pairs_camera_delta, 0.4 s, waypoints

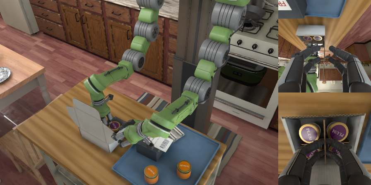R -175 156 1227, 4 75 66, 82 35 -46, 0, tips 18 -5 145, 18 7 146, -18 7 145, -18 -5 146. L -75 173 1026, -58 26 77, -56 56 -61, 22, tips 19 19 147, 18 -19 147, -18 -19 146, -18 19 147. Base. Camera 1004, -4 -75 -67

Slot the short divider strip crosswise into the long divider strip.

R: position x=+1 y=+8 z=+9 rotation rx=+0.2 ry=+0.1 rz=-0.1 thumb thumb_x=+0 thumb_y=+24 thumb_z=-15 index index_x=+0 index_y=-38 index_z=-26 middle middle_x=+0 middle_y=-35 middle_z=-24 ring ring_x=+0 ring_y=+34 ring_z=-23 | L: position x=-1 y=+1 z=+0 grip=+1 thumb thumb_x=+0 thumb_y=+1 thumb_z=+0 index index_x=+0 index_y=+0 index_z=+0 middle middle_x=+0 middle_y=+0 middle_z=+0 ring ring_x=+0 ring_y=+0 ring_z=+0 | base forward=+0 left=+0 turn_left=+0.0
